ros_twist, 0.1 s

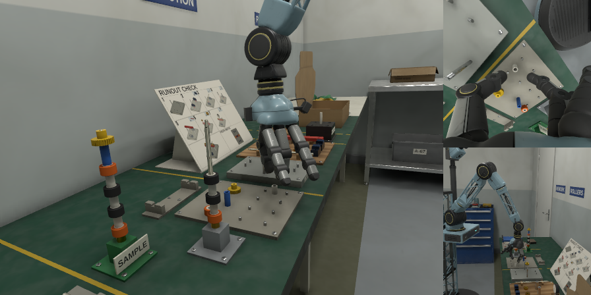R 586 -33 835, -7 4 -100, -87 49 8, 41, tips 0 -33 176, 30 125 157, 0 31 178, -30 122 160. Camera 184 495 1079, 72 -64 -27, -68 -73 -7

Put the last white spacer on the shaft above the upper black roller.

twist: {linear: {x: 0.005, y: -0.002, z: -0.078}, angular: {x: 0.00, y: 0.00, z: 0.00}}
gripper: {position: 0.032}
thumb: {thumb_x: 0.000, thumb_y: 0.016, thumb_z: 0.000}
index: {index_x: 0.000, index_y: 0.000, index_z: 0.000}
middle: {middle_x: 0.000, middle_y: -0.011, middle_z: 0.000}
ring: {ring_x: 0.000, ring_y: 0.000, ring_z: 0.000}
